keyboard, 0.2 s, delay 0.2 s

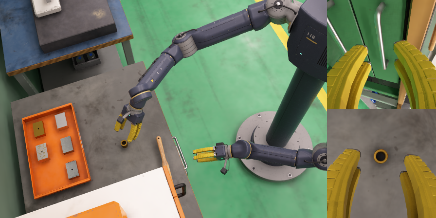R -282 1483 678, -40 82 -41, -72 0 69, 63. L 49 1644 621, -95 32 0, -31 -94 -11, 37. Camera 1726, -6 88 48, 100 7 0

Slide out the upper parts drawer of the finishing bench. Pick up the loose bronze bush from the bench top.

R> a3 f9 s3 x1 L> a9 f3 s2 x1
